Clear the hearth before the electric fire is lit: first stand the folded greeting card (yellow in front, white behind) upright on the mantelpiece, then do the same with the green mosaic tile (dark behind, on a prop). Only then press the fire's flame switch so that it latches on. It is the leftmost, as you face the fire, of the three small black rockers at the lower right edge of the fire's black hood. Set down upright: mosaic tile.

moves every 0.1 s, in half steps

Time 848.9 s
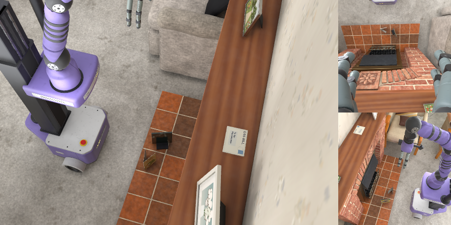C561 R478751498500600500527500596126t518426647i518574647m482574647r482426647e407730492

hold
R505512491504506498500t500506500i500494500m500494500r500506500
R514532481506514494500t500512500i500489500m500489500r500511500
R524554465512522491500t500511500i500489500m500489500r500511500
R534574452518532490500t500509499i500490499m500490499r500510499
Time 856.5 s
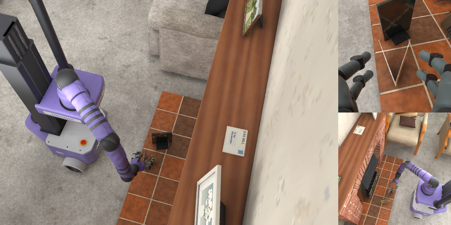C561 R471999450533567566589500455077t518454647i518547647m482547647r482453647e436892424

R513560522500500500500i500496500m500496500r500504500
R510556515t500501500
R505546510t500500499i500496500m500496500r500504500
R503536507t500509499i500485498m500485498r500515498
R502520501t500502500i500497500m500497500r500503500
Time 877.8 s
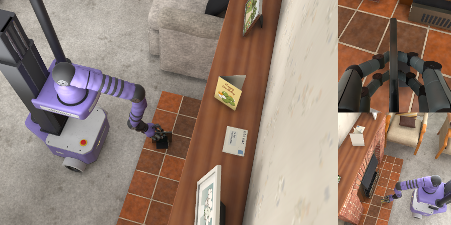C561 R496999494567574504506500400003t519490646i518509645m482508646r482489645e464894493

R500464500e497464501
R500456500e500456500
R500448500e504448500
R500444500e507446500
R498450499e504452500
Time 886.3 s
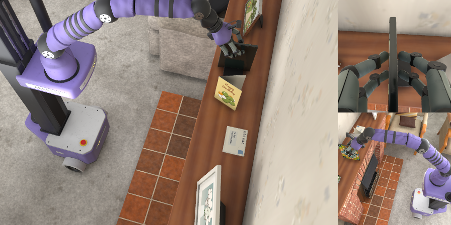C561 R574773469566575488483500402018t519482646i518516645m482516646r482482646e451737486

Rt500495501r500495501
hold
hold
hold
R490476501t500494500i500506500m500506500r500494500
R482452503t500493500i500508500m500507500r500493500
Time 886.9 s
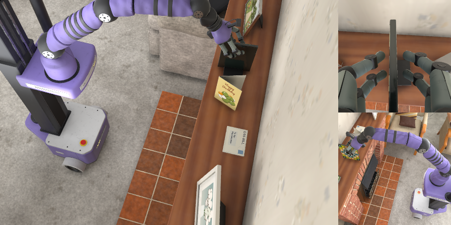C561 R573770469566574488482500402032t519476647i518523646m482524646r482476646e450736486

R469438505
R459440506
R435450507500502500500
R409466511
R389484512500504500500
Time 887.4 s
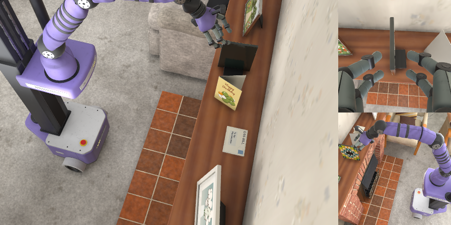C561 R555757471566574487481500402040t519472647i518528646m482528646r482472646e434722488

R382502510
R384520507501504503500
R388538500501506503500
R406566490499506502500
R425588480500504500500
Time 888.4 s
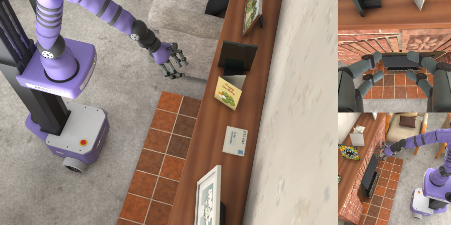C561 R518799461566573482473500404040t519472647i518528646m482528646r482472646e407709490

R489614460
R488616462498502499500
R488614462498504499500
R489614465e575542466
R490612463501502498500e577550462
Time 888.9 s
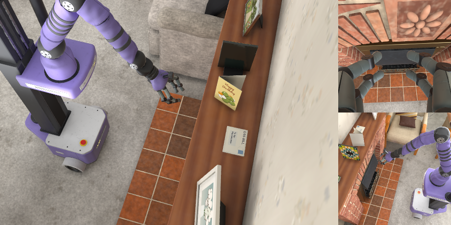C561 R515832450566573480471500404040t519472647i518528646m482528646r482472646e425717480

R489612460499502497500e578558456
R488614462499504497500e577568453
R491614462498504496500e576578452
R493614461499502495500e572588450
R494614459497502493500
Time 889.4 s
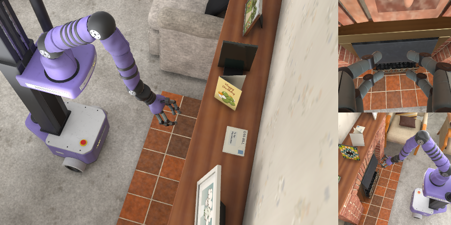C561 R513864439568570478468500405040t519472647i518528646m482528646r482472646e447738467

R494614459496502491500
R495614462497502489500
R496612460497502489500
R499612460496502488500e533628457
R502614459494502487500e527636467
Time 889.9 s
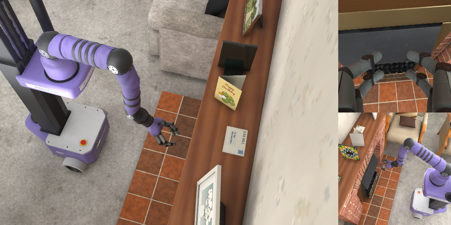C561 R513896428574562474467500406040t519472647i518528646m482528646r482472646e460771453

R503614460493502484500e514640466
R503614457494502482500e501644468
R505612456493502481500
R507612458493502481500
R507602462493502481500
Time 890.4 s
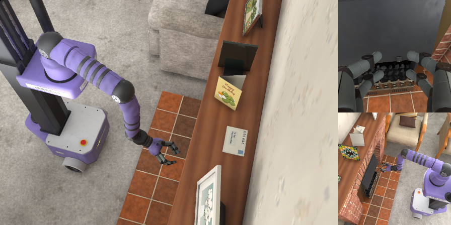C561 R514927416583547469465500406040t519472647i518528646m482528646r482472646e459812445

R506588466493500481500
R506564475494500487500
R504542481496502491500
R503520490
hold
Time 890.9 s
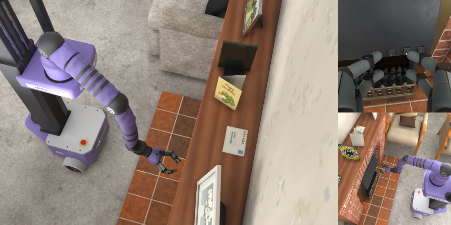C561 R515941411587537467464500407040t519472647i518528646m482528646r482472646e450836444

hold
hold
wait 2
R500504500
R500518500e503520507
R500534500e504534505
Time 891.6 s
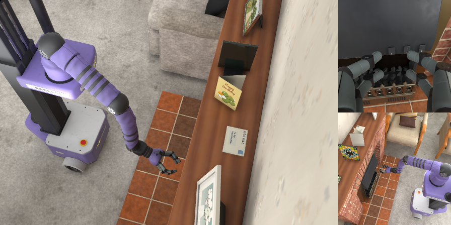C561 R516944411587537467464500407040t519472647i518528646m482528646r482472646e450838445

R500544500e502544501
R499542497e500542500
R498534499e500536500
R500520500e500520500
hold
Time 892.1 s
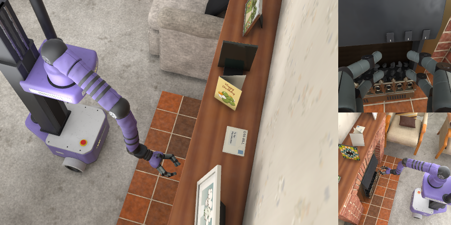C561 R516953411587537467464500407040t519472647i518528646m482528646r482472646e451848445

hold
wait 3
Rt500504501i500499501m500499501r500501501
Rt500520502i500493503m500495503r500507503
Rt500541499i500488508m500488508r500512508
Rt500555488i500486507m500486507r500514507
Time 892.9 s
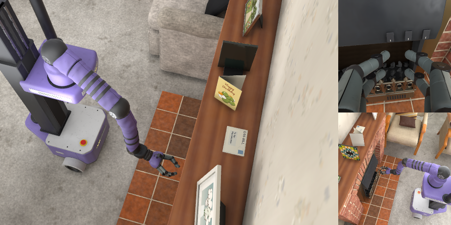C561 R516952411587537467464500407015t519493649i518524651m482524651r482477651e451848445

Rt500545483i500487504m500486504r500509505
Rt500526486i500490501m500491501r500510501
Rt500521486i500486500m500495500
Rt499513491i500492500m500497499r500506499
Rt497505495i500477491m500488490r500512490
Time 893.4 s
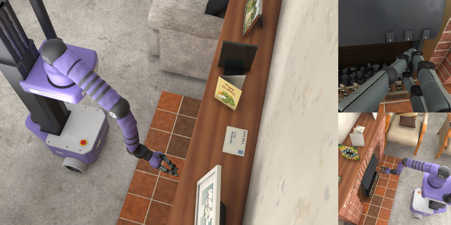C561 R516952411587537467464500407000t519522644i518531658m482512655r482489655e451848445

Rt490493500i500476474m500492476r500505476
Rt485481501i500479458m500501461r500501461
Rt486478502i500486461m500506462r500496462
Rt493486501i500494473m500505478r500495475
Rt496494500i500504489m500501490
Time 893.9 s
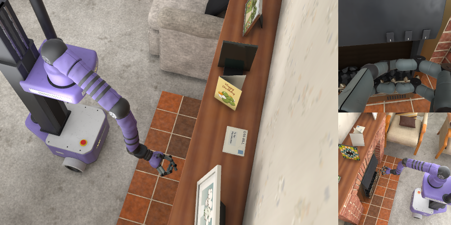C561 R516952411587537467464500407000t502500646i518511615m482510612r482492611e451848445

Ri500502494m500502497r500497497
Rt500501499
R510496499t500500501
R527492493t500500501i500499499
R540490489t500501500
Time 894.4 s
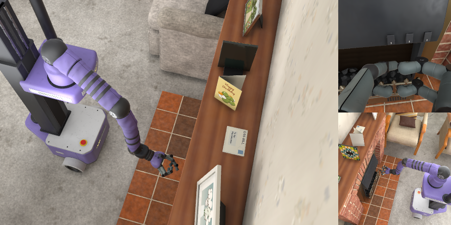C561 R518952410587537467464500407000t500499647i518512609m482511609r482489608e451848446

R541492490t500501500
R537494492
R532496494
R525498494
R516498496
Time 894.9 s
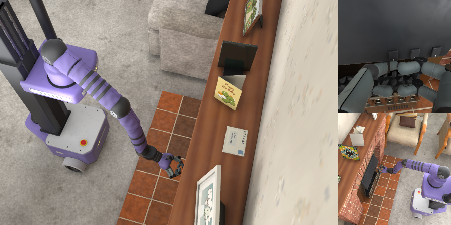C561 R528950408587537467464500407000t500500647i518512608m482511609r482489608e451849447

R511498497
R511498497
R509498496
hold
hold
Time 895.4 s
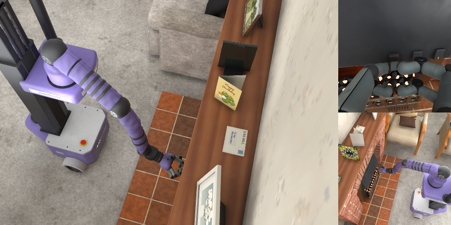C561 R530951407586538467464500407000t500502646i518512608m482511609r482489608e451850448

R485496502t501498502
R459494510t501497502
R430492519t500499501
R416484524e508462484
R413478524t500501499e507462485
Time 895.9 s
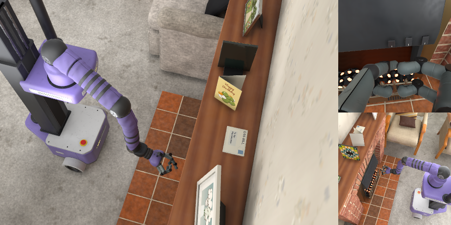C561 R516948411587538467464500407000t500499648i518512608m482511609r482489608e452843444

R419474521t500501499e503468483
R437478515e499476486
R458486512e498488492
R480494506
hold
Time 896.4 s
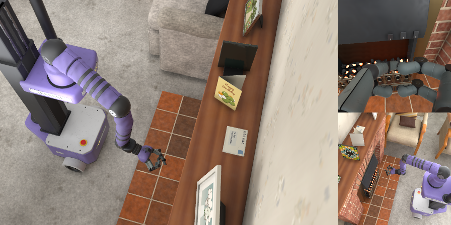C561 R501944415587537467464500407000t500500647i518512608m482511609r482489608e453837441

hold
R500498500
Rt500499500
Rt502489504i500503511m500503511r500497511
Rt506467508i500520531m500520531r500480531
Rt511446504i500546537m500546537r500454537
Rt515442496i500554524m500554524r500445524
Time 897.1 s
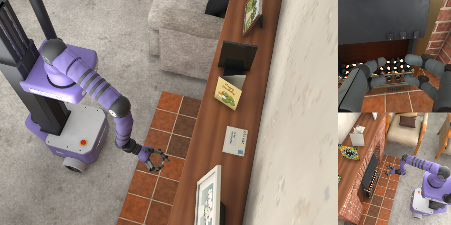C561 R501944415587537467464500407050t507466654i518532640m482533640r482468640e453837441

Rt511461493i500537507m500537507r500462507
Rt506480494i500520498m500520498r500480498
Rt502493497
Rt501498499r500496499
Ri500502500
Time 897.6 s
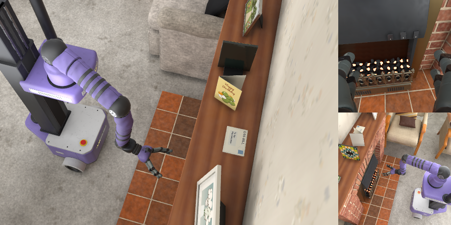C561 R501944415587537467464500407126t518426647i518573646m482573647r482427646e453837441

hold
hold
hold
hold
hold
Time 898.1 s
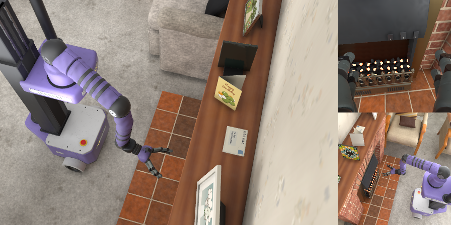C561 R501944415587537467464500407126t518426647i518574646m482574646r482426646e453837441

hold
hold
hold
hold
hold
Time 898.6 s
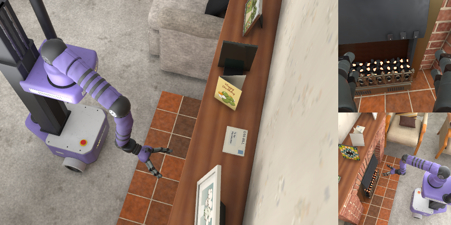C561 R501944415587537467464500407126t518426647i518574646m482574646r482426646e453837441

done
